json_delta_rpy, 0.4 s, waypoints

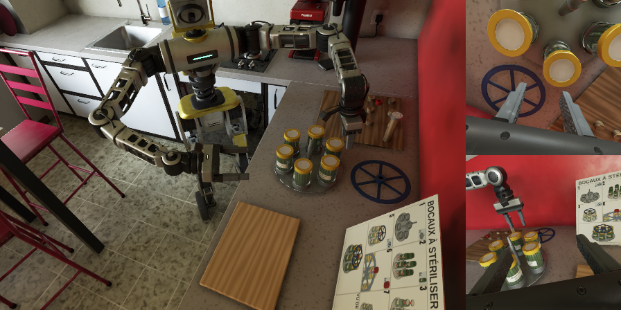R 573 10 1110, 26 96 -11, 96 -26 0, 95. L 535 382 1038, 4 11 -99, -95 31 0, 50. Base. Camera 1106 -112 1725, -68 12 -73, 27 96 -10

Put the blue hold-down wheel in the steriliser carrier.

{"right": {"position": {"x": 0.2, "y": -0.2, "z": -0.1}}, "left": {"position": {"x": -8.6, "y": 17.5, "z": 0.6}, "rotation": {"roll": 1.4, "pitch": -0.6, "yaw": 0.7}}, "base": {"forward": 0.0, "left": -0.1, "turn_left": 0.0}}
